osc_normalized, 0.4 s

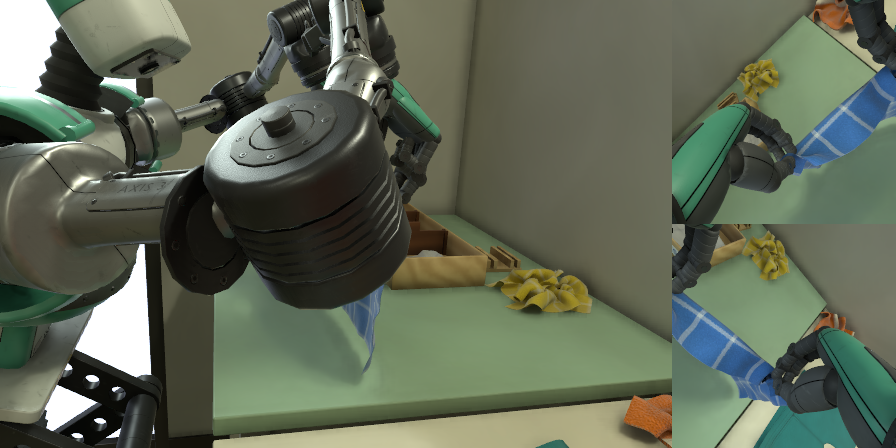R 457 -86 244, -18 -4 -98, 96 21 -18, 0, tips 17 46 122, 23 55 124, 6 55 124, -10 43 56, -22 42 51. L 444 82 242, -17 1 -99, -98 6 17, 0, tips 16 -42 122, 23 -55 124, 6 -55 123, -10 -43 56, -22 -42 51. Base. Camera 261 -688 377, 22 94 -26, 98 -21 4

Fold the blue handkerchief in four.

[0.039, 0.004, -0.069, 0.000, 0.000, 0.014, 1.00, 0.000, 0.000, 0.000, 0.000, 0.000, 0.000, 0.000, 0.000, 0.000, 0.000, 0.000, 0.000, 0.000, 0.000, 0.000, 0.040, -0.005, -0.068, -0.006, 0.013, -0.001, 1.00, 0.000, 0.000, 0.000, 0.000, 0.000, 0.000, 0.000, 0.000, 0.000, 0.000, 0.000, 0.000, 0.000, 0.000, 0.000, 0.000, 0.000, 0.000]
